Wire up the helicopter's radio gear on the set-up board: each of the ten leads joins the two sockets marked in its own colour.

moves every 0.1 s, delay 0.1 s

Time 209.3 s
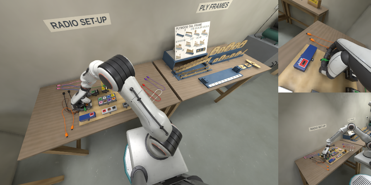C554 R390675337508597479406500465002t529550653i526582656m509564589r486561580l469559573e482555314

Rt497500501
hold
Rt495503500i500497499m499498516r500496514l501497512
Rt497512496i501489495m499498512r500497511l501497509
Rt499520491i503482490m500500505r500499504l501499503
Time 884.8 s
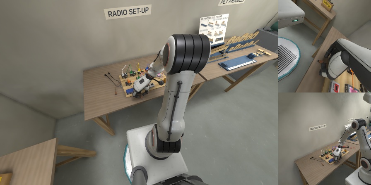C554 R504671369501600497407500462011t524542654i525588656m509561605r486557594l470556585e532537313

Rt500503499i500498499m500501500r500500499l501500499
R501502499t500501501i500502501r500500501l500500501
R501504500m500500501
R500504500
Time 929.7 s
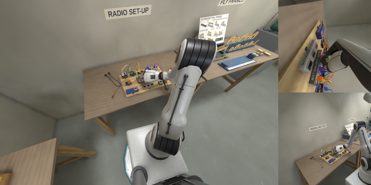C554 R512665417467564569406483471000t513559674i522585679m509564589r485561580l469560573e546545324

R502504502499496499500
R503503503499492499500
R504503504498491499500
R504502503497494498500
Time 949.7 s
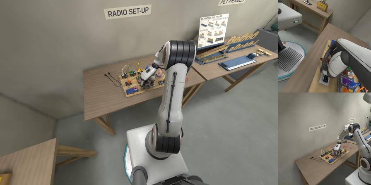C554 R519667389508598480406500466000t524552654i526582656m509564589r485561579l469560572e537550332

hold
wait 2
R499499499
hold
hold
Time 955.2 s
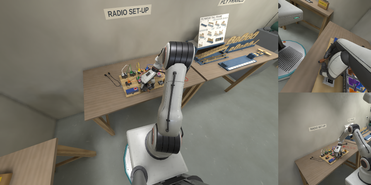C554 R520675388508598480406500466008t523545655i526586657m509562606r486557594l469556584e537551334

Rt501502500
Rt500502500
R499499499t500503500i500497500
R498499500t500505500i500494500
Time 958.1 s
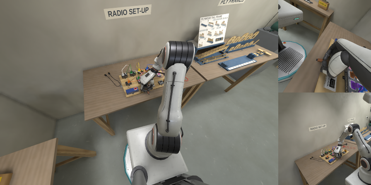C554 R518675385508598479406500466000t525554654i526575657m509562595r486559585l470557577e536551333

Rt500496500i499507500r500500504l500500504
Rt500493500i499511500m500500503r500500505l500500504
Rm499500503r500501504l500500504
Rm499500503r500500503
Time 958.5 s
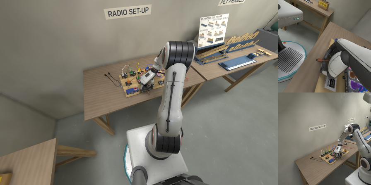C554 R518675385508597479406500466005t525548654i526585656m509562599r486559590l469557582e536551333

Rm500500503r500499502l500499502
Rm500500503r500499502
Rm500500503r500499502l501499501
Rm500500503l501499501
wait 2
R502499495502495501500t500498500i500502500m500500501
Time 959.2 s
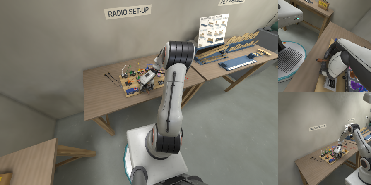C554 R518675385508597479406500466006t525547654i525587657m509562605r486557594l470555584e536551334

R504500492503491501500
R504501491503490501500
R504503492502491502500i499500500
R503503495502493501500
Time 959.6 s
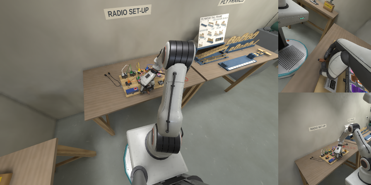C554 R520676383508598484411500454009t524545654i525589657m509562605r486557594l470555584e536550332

R502503497502494500500
R500502498
R500501499
R500500499
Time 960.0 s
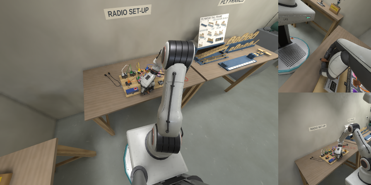C554 R520678382509599487415500448009t524544654i525589657m509562605r486557594l470555584e535550332

hold
hold
R501499499499502500500t500503500i501497500
R502499499498503500500t500505500i501495500
R502499499499502500500
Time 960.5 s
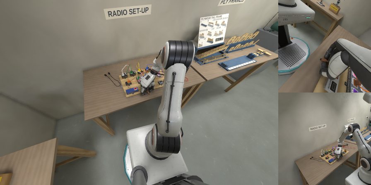C554 R521678382508599485414500450007t525546654i525587657m509562605r486557594l470555584e536550333

Rt500503500i500495500
Rt500502500i500495500
Rt500502500i501495500
Rt500501499i500497498m500500499
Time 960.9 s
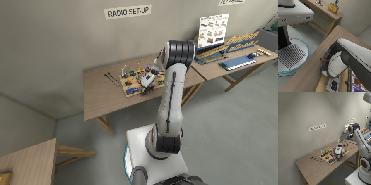C554 R521678382508598485413500451001t525550655i526582657m509561605r486557594l470555584e536550333

R500499499t500505498i501494497m500500496r500500496l500501497
R500498499t501507497i501492496m500499495l501501496
R500496499m500500495r500500496
R501492498m500500495r500500496l501501496
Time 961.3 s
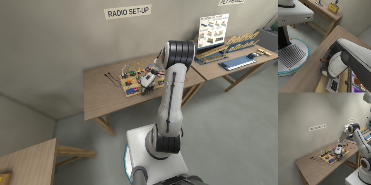C554 R521677382508598485413500451000t524550654i526580656m509561601r486557590l470556581e536550332

R501488498i501494497m500500495r500500496
R501485498m500500496r500501496l500501497
R500485498m500500496r500501496l500501497
R500490498m500500496r499501496l500501497
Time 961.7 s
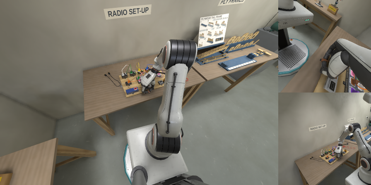C554 R521673381508599485413500451000t524550654i526580657m509561596r486558586l470557578e536548330

hold
Rm500501497r499501497l500501497
hold
Rt501509497i502492496m500502499r500502498
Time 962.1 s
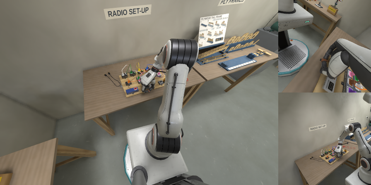C554 R521670381508599485413500451000t524550654i526580657m509562591r486559582l469559574e536547329

Rt502516493i503485492m500501501r500502500l501500501
R501499499t503523488i504479487m500501501
R501494499m500501500r500501500l501500500
R500487499i504478487m500500499r500501499l500500499
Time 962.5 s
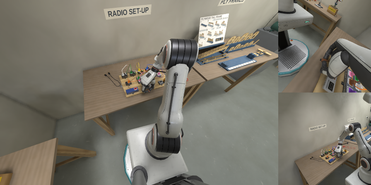C554 R521670381508598485413500451000t524551654i527580656m509563591r486560581l469559574e536546328

R499479499501501500500t504522489m500500498
R499473500503501501500r499501499
R501471502508502504500
R502473505514503506500
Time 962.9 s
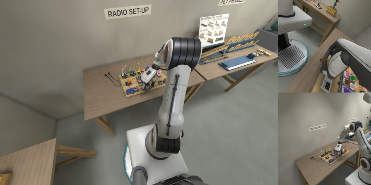C554 R521661381507599489413501452000t524551654i526579656m509564589r485561580l469559573e536541321

R503478508519504508500
R503485510522505510500
R502492511522505510500
R502497511521505509500
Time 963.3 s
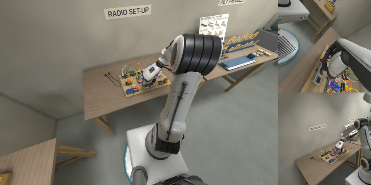C554 R521652388494598518409502458000t524551654i526579656m509564589r485561580l469559573e537534306

R501500511520504508500
R501502510519504508500
R502504509518504508500
R501506508517503507500
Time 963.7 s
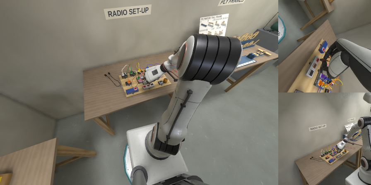C554 R521652394484587547406502465000t524551654i526579656m509564589r485561580l469559573e539532300

R500508509517503507500
R501511508516503507500
R501514507514503506500
R500516505512503505500
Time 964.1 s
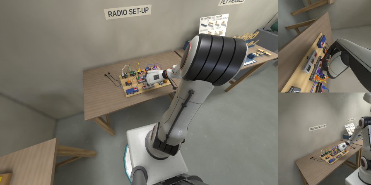C554 R521655399479573565405500470000t524551654i526579656m509564589r485561580l469559573e541533301

R500517503
R500516501503500501500
R500509501
hold
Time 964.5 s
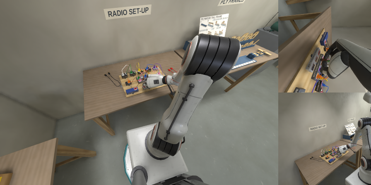C554 R521663401478564574404498472000t524551654i526579656m509564589r485561580l469559573e544536309

hold
hold
R500504502498499507500
R500508504496499513500
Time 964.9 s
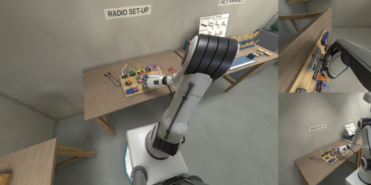C554 R521663402477564573404497472000t524551654i526579656m509564589r485561580l469559573e546537311

R501508504497499510500
R500505501
R500504499
R500504498
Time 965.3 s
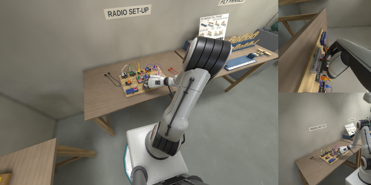C554 R521666403468563571405485471000t524551654i526579656m509564589r485561580l469559573e549541317

R500502499
hold
hold
R499500499503503498500
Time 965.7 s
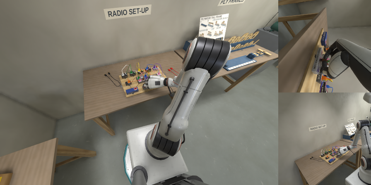C554 R521667403469563571405485471000t524551654i526579656m509564589r485561580l469559573e550541317

R499501498504506497500
R499501499501505497500
R500500500497502498500
R501501500498498502500
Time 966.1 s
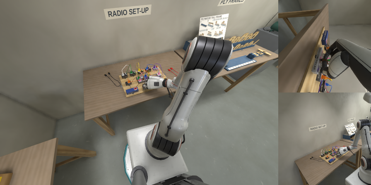C554 R521667403475562574403489476000t523551654i526579656m509564589r485561580l469559573e548539315

R501502500502493505500
R502502499504491503500
R500502499505492499500
R499502499503496495500
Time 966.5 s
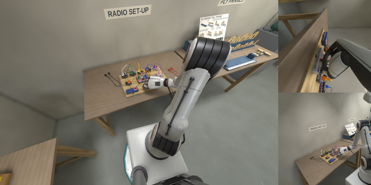C554 R521667402466560573406487467000t523551654i526580656m509564589r485561580l469559573e550542318

R499502500500500494500
R499503500498505498500
R500504500498507502500
R501505500499504503500
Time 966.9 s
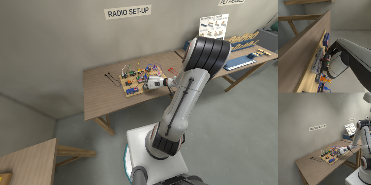C554 R521667403470561573406492468000t523552654i526580656m509564589r485561580l469559573e549540317

R501505500t506522489r500500499
R500504500500499500500
R500504500
hold
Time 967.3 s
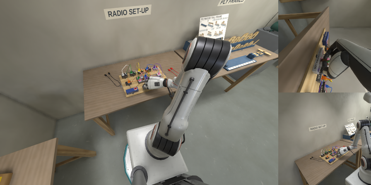C554 R521667403471561573405490471000t523552654i526580656m509564589r485561580l469559572e549541317

hold
R500504500500502501500
R500504500500503501500
R500504500500499500500
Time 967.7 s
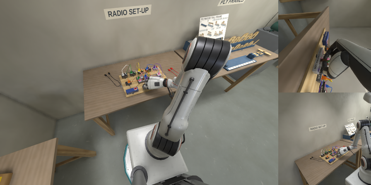C554 R521667403472561574405489472000t523552653i526580656m509564589r485561580l469559572e549541317

R500505501500495500500
R500505501500499500500
R499506500500505500500
R500505500501502500500
